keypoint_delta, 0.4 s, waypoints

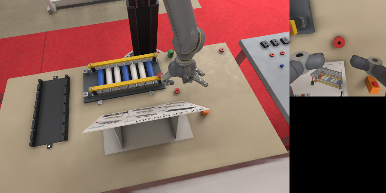R 144 656 394, 5 100 1, 100 -5 7, 40, tips 0 -33 158, 30 122 159, 0 30 160, -30 124 158. Base. Camera 1594, -3 90 44, 100 3 0

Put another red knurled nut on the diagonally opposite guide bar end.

R505584498500502492507500506t500499499i500503497m500500500r500501499 B500500500
